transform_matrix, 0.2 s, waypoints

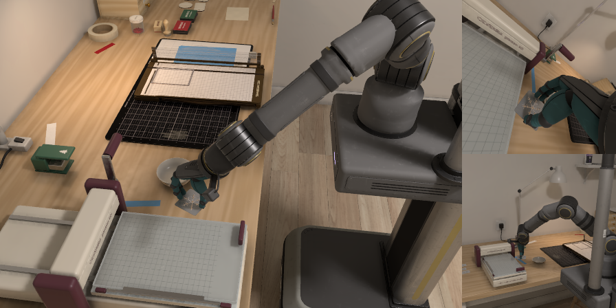R 480 281 114, 0 2 -100, 91 -42 -1, 40, tips 12 12 105, 18 64 105, 4 66 105. Camera 326 838 770, 9 -73 -68, -99 -13 0
matrix: 0.418 0.908 0.003 0.480 0.908 -0.418 0.020 0.281 0.019 -0.006 -1.000 0.114; gripper: 0.040; thumb: 0.012 0.012 0.105; index: 0.018 0.064 0.105; middle: 0.004 0.066 0.105

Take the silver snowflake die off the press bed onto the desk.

matrix: 0.584 0.812 0.007 0.464 0.812 -0.584 0.018 0.235 0.018 -0.005 -1.000 0.099; gripper: 0.026; thumb: 0.013 0.015 0.105; index: 0.017 0.063 0.105; middle: 0.004 0.065 0.105
